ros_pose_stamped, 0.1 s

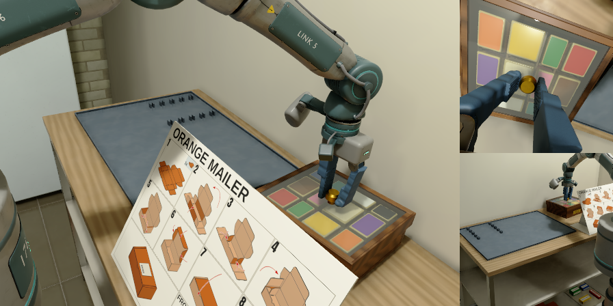R 742 -92 108, 0 0 -100, -26 96 0, 29. Base. Camera 282 -563 565, 38 77 -51, 91 -42 4
pose: {position: {x: 0.7420, y: -0.0921, z: 0.1084}, orientation: {x: -0.133, y: 0.991, z: 0.001, w: 0.001}}
gripper: {position: 0.0288}
base: {forward: 0.0000, left: 0.0000, turn_left: 0.000}

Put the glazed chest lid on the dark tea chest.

pose: {position: {x: 0.7421, y: -0.0924, z: 0.1070}, orientation: {x: -0.133, y: 0.991, z: 0.001, w: 0.001}}
gripper: {position: 0.0440}
base: {forward: 0.0000, left: -0.0003, turn_left: 0.000}
